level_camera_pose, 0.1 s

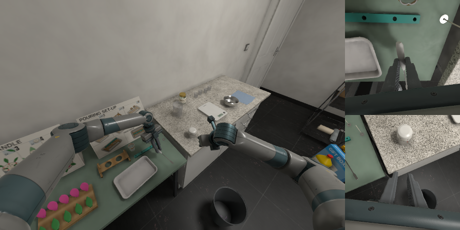R 177 588 416, -6 89 45, 99 1 12, 24. L -94 724 468, 24 95 -21, 67 0 74, 15. Base. Head -6 41. Camera 1637, 0 66 75, 100 0 0
R544647354494589545599501512024 L476681367524595479567500574015 B500500500 E500500

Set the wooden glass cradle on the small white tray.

L476682367524595479567500574000
